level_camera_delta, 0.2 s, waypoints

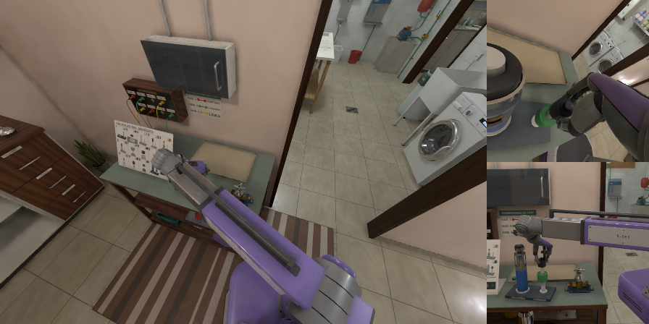R -213 664 484, -1 100 0, 85 1 52, 34, tips 15 22 122, 24 71 123, 6 70 122, -7 29 64, -16 31 56. Base. Head 4 49. Camera 863, 0 76 66, 100 0 0

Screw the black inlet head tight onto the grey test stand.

R500500501500534499486t503512497i500495499m500497499r500500500l500500501 B500500500
